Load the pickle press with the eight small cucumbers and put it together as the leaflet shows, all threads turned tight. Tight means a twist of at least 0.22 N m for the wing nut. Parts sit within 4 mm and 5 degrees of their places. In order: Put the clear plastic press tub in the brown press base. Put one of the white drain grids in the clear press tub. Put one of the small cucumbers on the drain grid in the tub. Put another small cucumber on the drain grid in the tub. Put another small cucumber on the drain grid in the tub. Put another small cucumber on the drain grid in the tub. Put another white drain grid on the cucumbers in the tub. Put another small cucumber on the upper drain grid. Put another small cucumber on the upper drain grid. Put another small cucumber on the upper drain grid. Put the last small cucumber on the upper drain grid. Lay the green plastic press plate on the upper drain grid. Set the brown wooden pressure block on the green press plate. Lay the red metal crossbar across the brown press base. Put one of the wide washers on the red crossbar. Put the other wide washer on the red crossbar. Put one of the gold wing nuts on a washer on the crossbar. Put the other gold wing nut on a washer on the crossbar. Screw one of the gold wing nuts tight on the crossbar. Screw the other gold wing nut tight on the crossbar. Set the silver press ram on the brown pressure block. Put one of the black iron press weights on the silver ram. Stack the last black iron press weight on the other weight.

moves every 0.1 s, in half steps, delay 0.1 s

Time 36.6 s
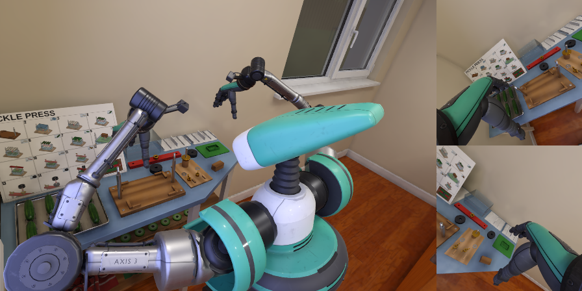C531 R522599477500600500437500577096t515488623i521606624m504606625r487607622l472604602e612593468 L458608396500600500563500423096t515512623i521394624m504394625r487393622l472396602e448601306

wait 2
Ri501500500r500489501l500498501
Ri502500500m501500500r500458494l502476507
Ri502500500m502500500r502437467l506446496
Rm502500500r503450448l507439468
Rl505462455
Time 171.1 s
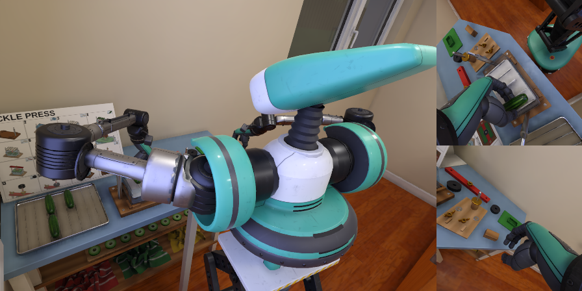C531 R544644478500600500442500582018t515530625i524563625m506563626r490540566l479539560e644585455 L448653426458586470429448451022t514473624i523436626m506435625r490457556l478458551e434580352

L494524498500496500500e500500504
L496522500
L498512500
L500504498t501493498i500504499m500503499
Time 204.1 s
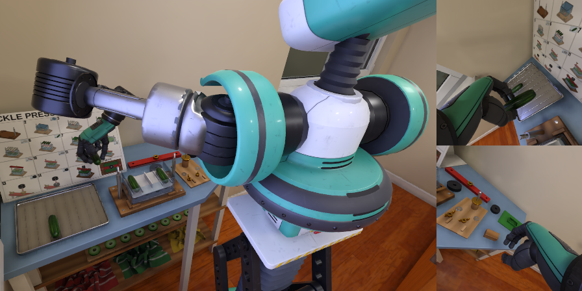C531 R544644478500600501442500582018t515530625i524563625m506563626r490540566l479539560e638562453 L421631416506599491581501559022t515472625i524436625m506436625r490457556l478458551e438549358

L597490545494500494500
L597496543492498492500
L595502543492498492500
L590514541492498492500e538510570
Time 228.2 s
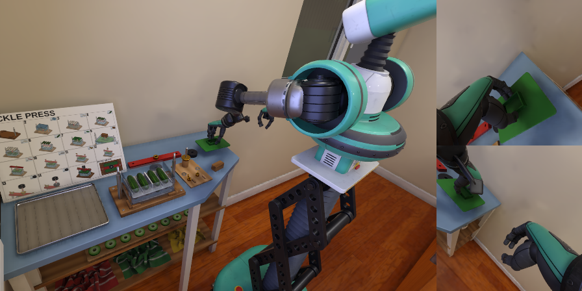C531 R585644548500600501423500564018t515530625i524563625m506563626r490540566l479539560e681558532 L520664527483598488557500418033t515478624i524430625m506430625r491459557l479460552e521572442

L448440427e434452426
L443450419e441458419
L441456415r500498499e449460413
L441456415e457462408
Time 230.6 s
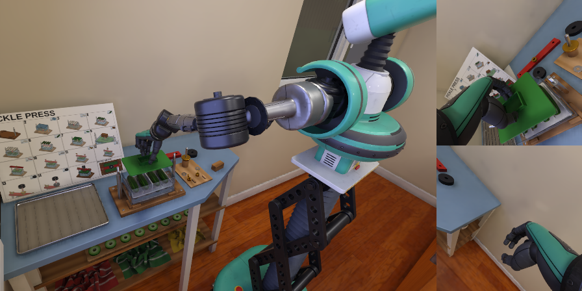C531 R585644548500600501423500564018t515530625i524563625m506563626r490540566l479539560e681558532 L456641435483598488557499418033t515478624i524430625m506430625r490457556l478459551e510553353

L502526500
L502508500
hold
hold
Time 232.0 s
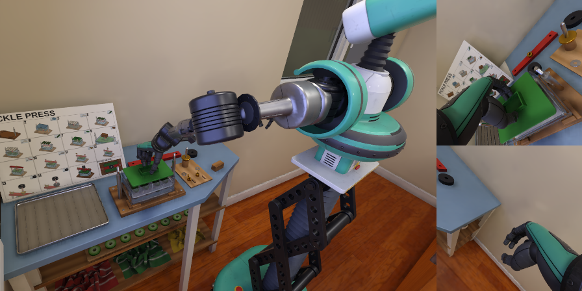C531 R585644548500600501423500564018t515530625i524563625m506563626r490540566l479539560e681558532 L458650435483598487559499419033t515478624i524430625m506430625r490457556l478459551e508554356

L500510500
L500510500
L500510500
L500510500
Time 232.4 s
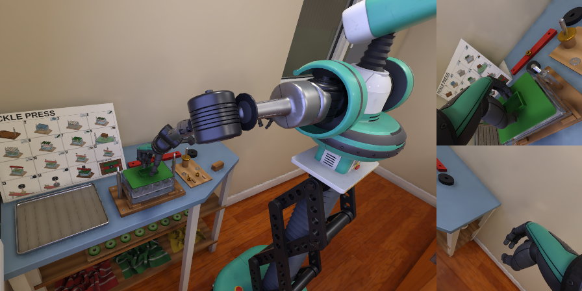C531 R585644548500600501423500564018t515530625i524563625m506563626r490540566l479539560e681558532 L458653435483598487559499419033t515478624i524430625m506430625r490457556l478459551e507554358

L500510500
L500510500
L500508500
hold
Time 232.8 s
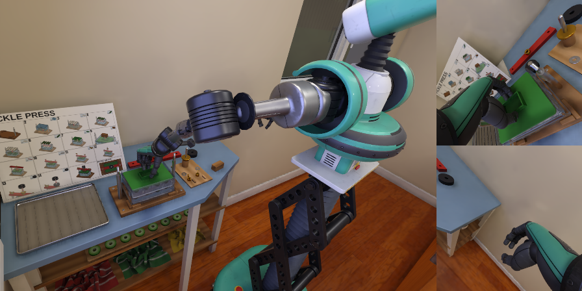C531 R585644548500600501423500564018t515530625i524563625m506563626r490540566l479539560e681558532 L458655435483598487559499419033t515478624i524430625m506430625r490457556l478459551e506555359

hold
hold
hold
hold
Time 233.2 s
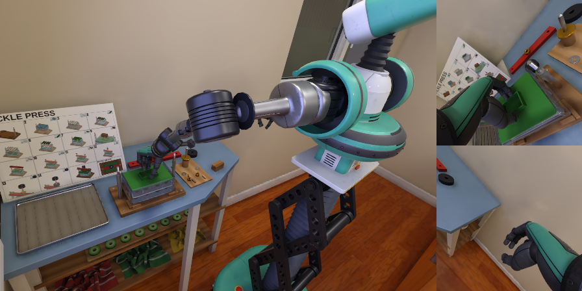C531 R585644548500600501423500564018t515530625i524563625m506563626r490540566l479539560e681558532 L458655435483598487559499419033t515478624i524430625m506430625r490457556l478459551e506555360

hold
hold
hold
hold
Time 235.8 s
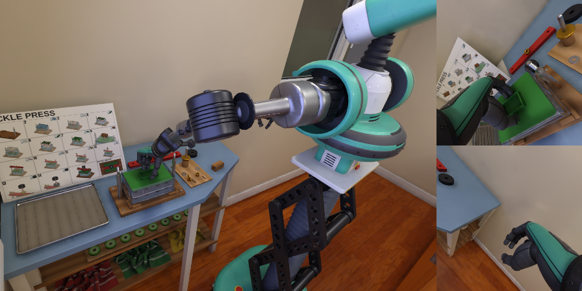C531 R585644548500600501423500564018t515530625i524563625m506563626r490540566l479539560e681558532 L458655435483598487559499419046t515484625i524423626m507423626r490460560l478460555e506555360

L500474500r500500502l501501504
L506450504r500500502
L521430515r500500502
L540426528502498498500t500499500i500501500m500501500r500500502l500500501
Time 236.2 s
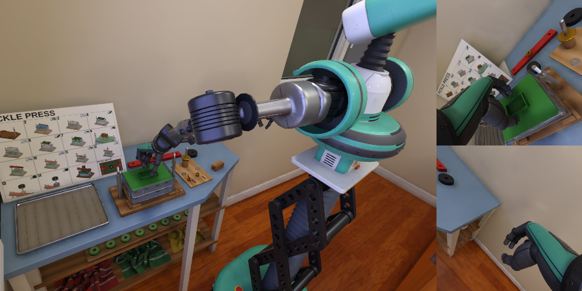C531 R585644548500600501423500564018t515530625i524563625m506563626r490540566l479539560e681558532 L459648435483598487559499419046t515484625i524423626m507423626r490459563l479461559e509554355

L561450545504496496500r500500502
L575482558506492494500r500500502
L582504564506492494500
L584516563504494494500
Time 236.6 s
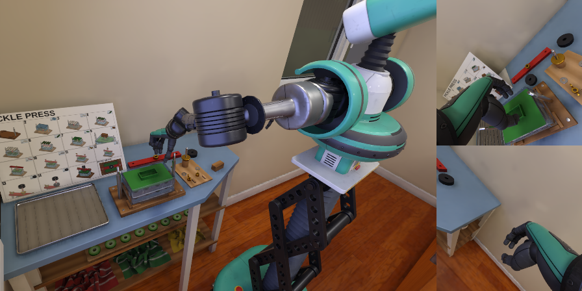C531 R585644548500600501423500564018t515530625i524563625m506563626r490540566l479539560e681558532 L471639444486598489561500421044t515483625i524424626m507423626r490460565l478461559e508553355

L584518563506494494500
L586516561506494494500e473508564
L586516561506494494500e474508574
L584516563506494496500
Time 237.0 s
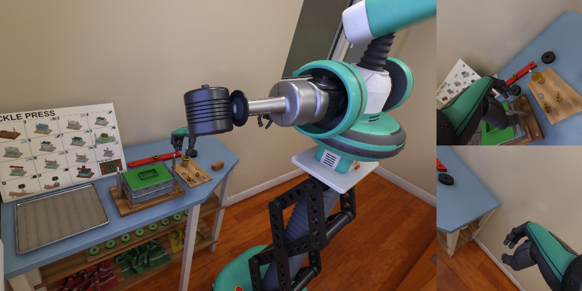C531 R585644548500600501423500564018t515530625i524563625m506563626r490540566l479539560e681558532 L491643459492599492566500424044t515483625i524424626m507424626r490460566l478461559e502555370

L586518561506492496500
L584518563506492496500
L584518563506494494500e493526589
L584518561506494494500e499526590
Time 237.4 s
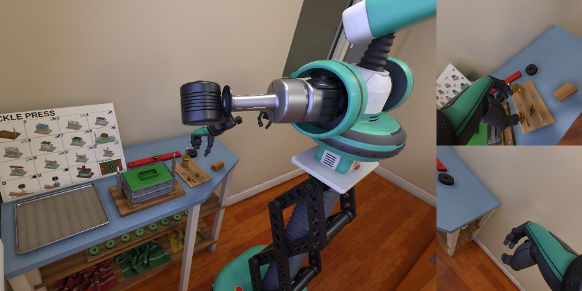C531 R585644548500600501423500564018t515530625i524563625m506563626r490540566l479539560e681558532 L508647471495600495569500428044t515483625i524424626m507424626r490460566l478461559e499559384

L583520559506492494500e507532590
L577532556506492496500e513538583
L561552545504496498500e520546571
L542566530e521546551
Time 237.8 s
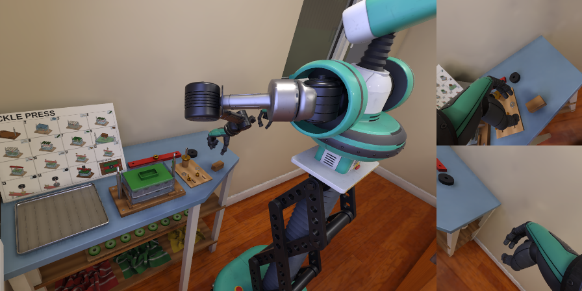C531 R585644548500600501423500564018t515530625i524563625m506563626r490540566l479539560e681558532 L525652483499600499573500432044t515483625i524424626m507424626r490460566l478461559e500566403

L521562515e518536531
L506546504502500500500e513526515
L500522498e504510504
L500506498
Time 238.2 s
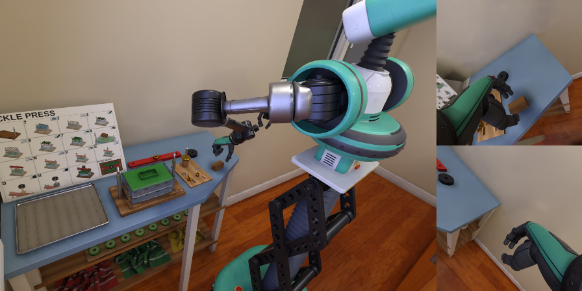C531 R585644548500600501423500564018t515530625i524563625m506563626r490540566l479539560e681558532 L531664488500600500573500432044t515483625i524424626m507424626r490460566l478461559e504574411

hold
hold
hold
hold
L492510502
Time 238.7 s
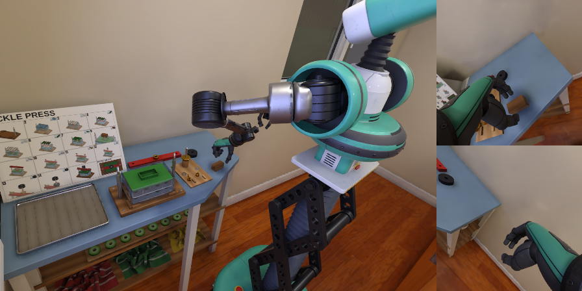C531 R585644548500600501423500564018t515530625i524563625m506563626r490540566l479539560e681558532 L531665488500600500573500432044t515483625i524424626m507424626r490460566l478461559e504574411

L486522505
L486532507500502500500
L490534505
L494532502
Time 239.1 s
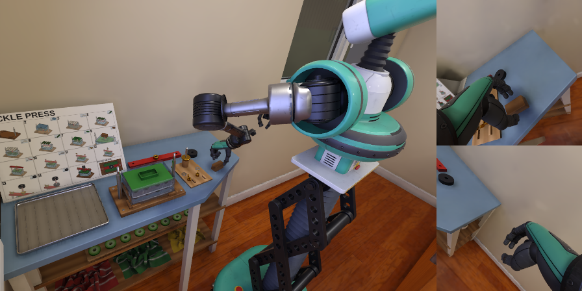C531 R585644548500600501423500564018t515530625i524563625m506563626r490540566l479539560e681558532 L529670489500600500573500431044t515483625i524424626m507424626r490460566l478461559e505576412

L498526500
L500514498
hold
L500500500
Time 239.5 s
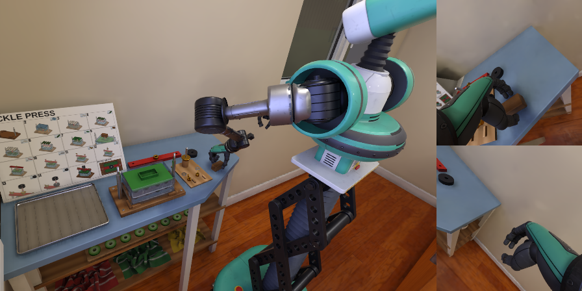C531 R585644548500600501423500564018t515530625i524563625m506563626r490540566l479539560e681558532 L528675489500600500573500431044t515483625i524424626m507424626r490460566l478461559e506579412

Lt500497500i500504500m500503500
Lt500494500i500506500m500506500
Li500506500
Lt500495500i500506500m500506500
Lt500495500i500506500m500506500
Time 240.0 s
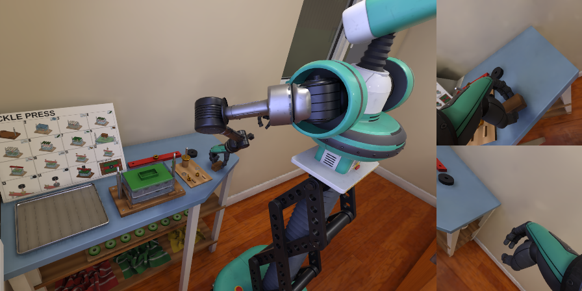C531 R585644548500600501423500564018t515530625i524563625m506563626r490540566l479539560e681558532 L528675489500600500573500431033t515478625i524430626m506429626r490460566l478461559e507579412

Lt500495500i500506500m500506500
Lt500499500m500506500
Lt501494499i500503499m500502499
Lt501487497i499505498m500504498r500500498l501499498
Lt502480494i499508497m499506496r500500497
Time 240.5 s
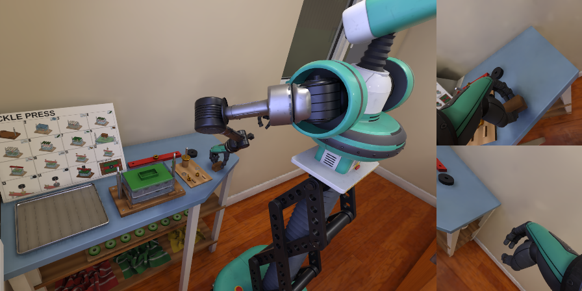C531 R585644548500600501423500564018t515530625i524563625m506563626r490540566l479539560e681558532 L528675489500600500573500431026t515475625i524434626m507434626r490460565l479461559e507579412

Lm499508497l501500497
Lt502481495i499510498m499509497r500500497l501500497
Li498511497r500500497
Lr500500497l500500498
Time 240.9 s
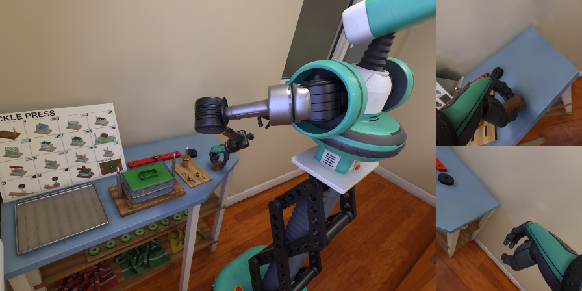C531 R585644548500600501423500564018t515530625i524563625m506563626r490540566l479539560e681558532 L528675489500600500573500431025t515474624i524434626m506434625r490460561l479461555e507579412

Lr500500497l500500498
L500496500
L500478500i499510497r500499497l500499498
L498456496e486470493
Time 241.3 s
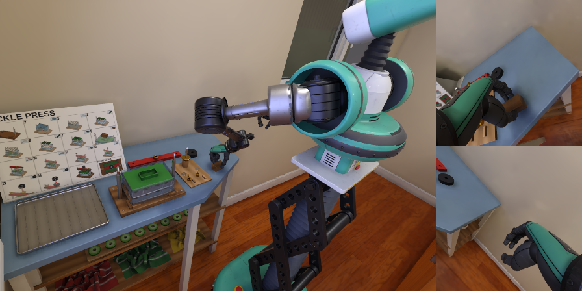C531 R585644548500600501423500564018t515530625i524563625m506563626r490540566l479539560e681558532 L528674489500600500573500431025t515474624i523435626m506434625r490460559l479460553e506579412

L495436488
L491424476t501481495r499499499l500499499
L484420461496502498500
L477426443494506496500
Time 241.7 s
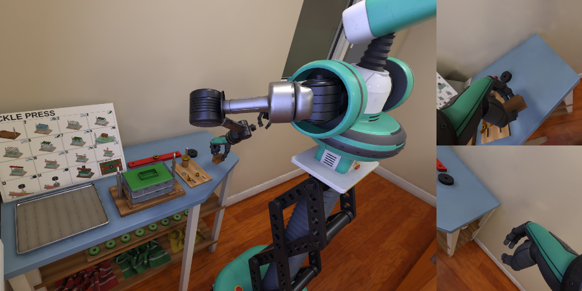C531 R585644548500600501423500564018t515530625i524563625m506563626r490540566l479539560e681558532 L527660485500600500573500431025t515474624i524435626m506434625r490458557l478459552e503572408

L470436430492508496500r500499499l500499499e481446415
L466444420492508498500e491450404
L459450418492508498500e500454392
L452454421492508498500e512460389
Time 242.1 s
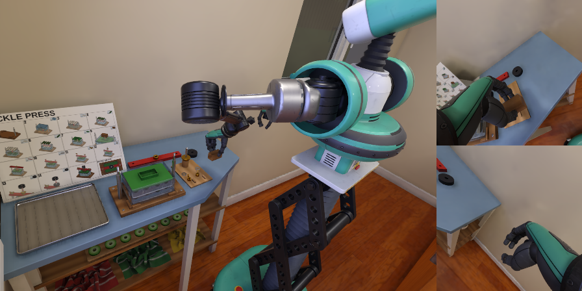C531 R585644548500600501423500564018t515530625i524563625m506563626r490540566l479539560e681558532 L520647470501600495569496428025t514474624i524435625m506434625r490458556l478458551e499561389

L442456427492506496500
L434456434492506496500
L425458444492506498500
L417462450494506498500
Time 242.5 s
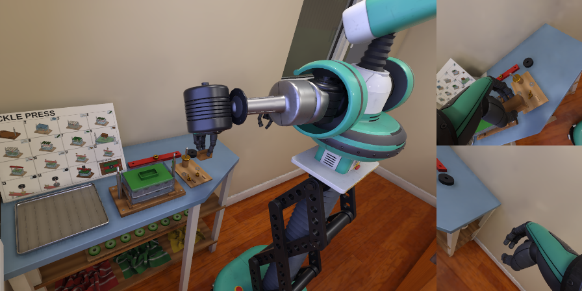C531 R585644548500600501423500564018t515530625i524563625m506563626r490540566l479539560e681558532 L507637455503599490565491425025t514474624i524435625m506434625r490458556l478458551e503554366

L410466459494506498500
L408468463494506500500
L406468465494506500500
L406470465494504500500
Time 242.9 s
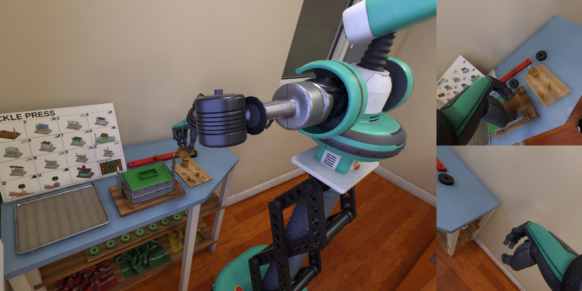C531 R585644548500600501423500564018t515530625i524563625m506563626r490540566l479539560e681558532 L485629445503599485561487422025t514474624i524435625m506434625r490458556l478458551e510552352

L406476465494506500500
L408486467494506498500
L414512469494506500500
L428542474496504500500
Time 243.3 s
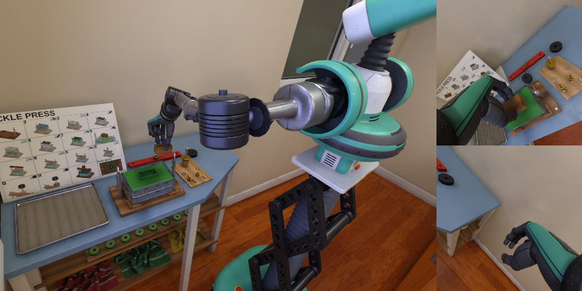C531 R585644548500600501423500564018t515530625i524563625m506563626r490540566l479539560e681558532 L467626439503598482559484421025t514474624i524435625m506434625r490458556l478458551e511552351

L451564483
L471574490
L488568495
L498550498
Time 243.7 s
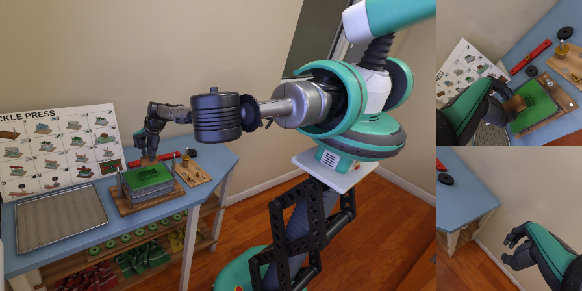C531 R585644548500600501423500564018t515530625i524563625m506563626r490540566l479539560e681558532 L458640435503598480558482420025t514474624i524435625m506434625r490458556l478458551e507553357

L502526500
L502508500
Le496494502
hold
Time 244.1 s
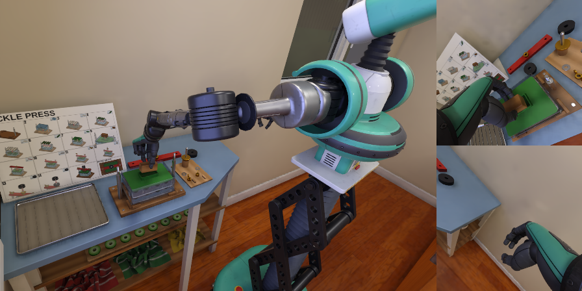C531 R585644548500600501423500564018t515530625i524563625m506563626r490540566l479539560e681558532 L458645435503598480558482420025t514474624i524435625m506434625r490458556l478458551e506554359

hold
hold
hold
hold
L500504500500498502500
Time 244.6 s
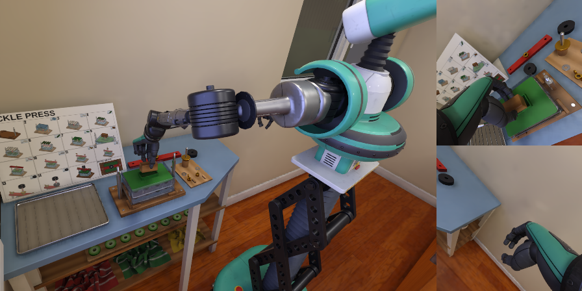C531 R585644548500600501423500564018t515530625i524563625m506563626r490540566l479539560e681558532 L458645435502598480558483420025t514474624i524435625m506434625r490458556l478458551e506553359

L500508502500494502500t503481495r500499500
L500510502500492502500
L498510500
L500508500
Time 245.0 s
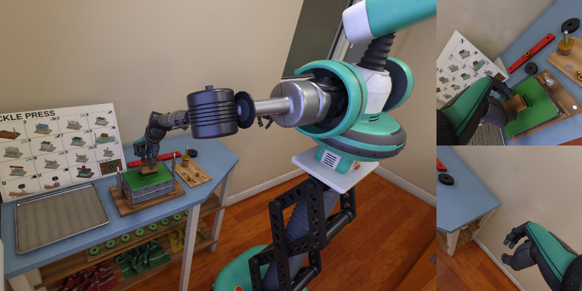C531 R585644548500600501423500564018t515530625i524563625m506563626r490540566l479539560e681558532 L458647435502598480561483423025t515474624i524435625m506434625r490457556l478458551e506553360

L500504506
L500502508502500500500
L500502504510500501500
L502502496516502503500
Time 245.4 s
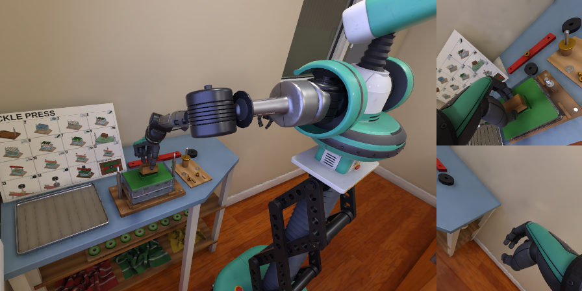C531 R585644548500600501423500564018t515530625i524563625m506563626r490540566l479539560e681558532 L457648437502598482561485422025t515474624i524435625m506434625r490457556l478458551e505554361

L502502492520502503500
L501504490520500503500
L501506490516500501500
L502510492512500501500
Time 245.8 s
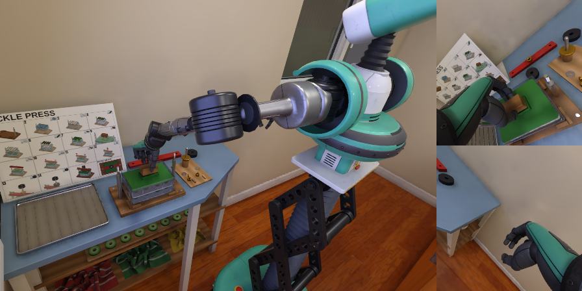C531 R585644548500600501423500564018t515530625i524563625m506563626r490540566l479539560e681558532 L458649436500600496561497421025t515474624i524435625m506434625r490457556l478458551e508554357

L500510496
L500510498
L500510500
L500508500
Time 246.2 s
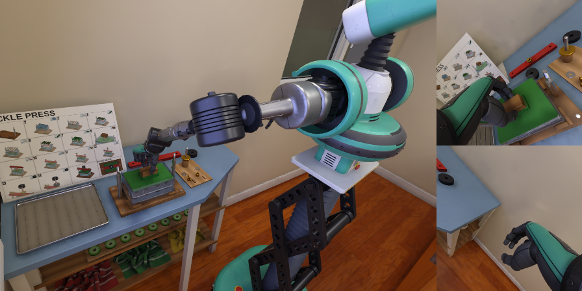C531 R585644548500600501423500564018t515530625i524563625m506563626r490540566l479539560e681558532 L458651435499600500561500421025t515474624i524435625m506434625r490457556l478458551e508554356

hold
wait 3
Lt501489497i499506498m500505498
Lt500498500i500501500m500501500
Lt500501500i500499500m500499500
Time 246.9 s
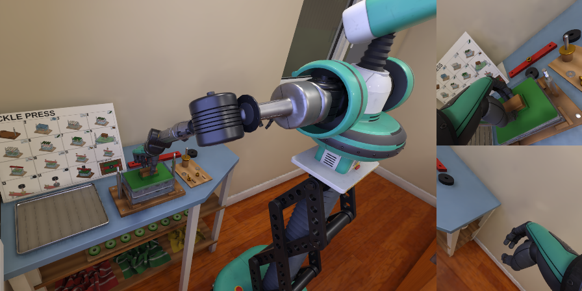C531 R585644548500600501423500564018t515530625i524563625m506563626r490540566l479539560e681558532 L458652435499600500561500421025t515475624i524435625m506434625r490457556l478458551e508555356

Lt500501500i500498500m500498500
Lt500501500i500498500m500498500
Lt500502500i500497500m500497500
Lt500505500i500494500m500494500r500502502l500501502
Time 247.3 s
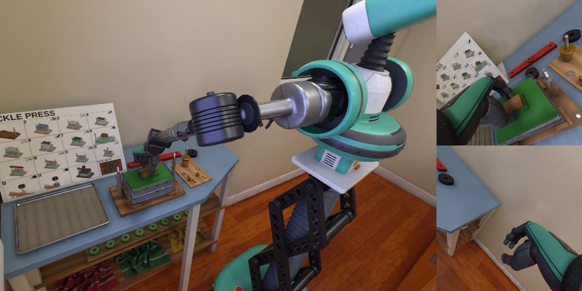C531 R585644548500600501423500564018t515530625i524563625m506563626r490540566l479539560e681558532 L458652435499600500561500421030t514477625i524432626m506432626r490457556l478458551e508555356

Lt500503500r500503504l500501503
Lm500497500r500502507l501502506
Ll501501503
L500490500r500500503l500500502
